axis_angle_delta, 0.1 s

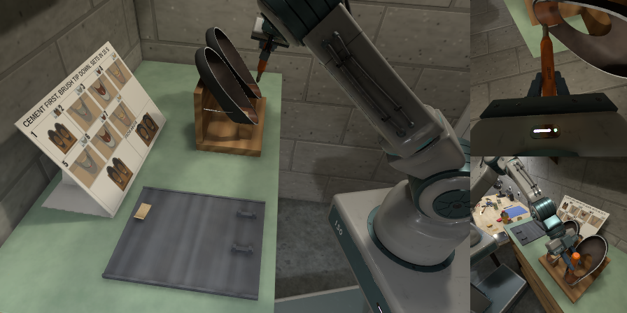R 202 -630 254, -12 -71 -70, 93 -32 16, 25. Camera 501 311 665, -17 -73 -66, -98 19 4

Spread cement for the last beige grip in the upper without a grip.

position: 0.9 -1.6 -2.3; rotation: 0.11 0.07 0.99 0.5; gripper: 0.0
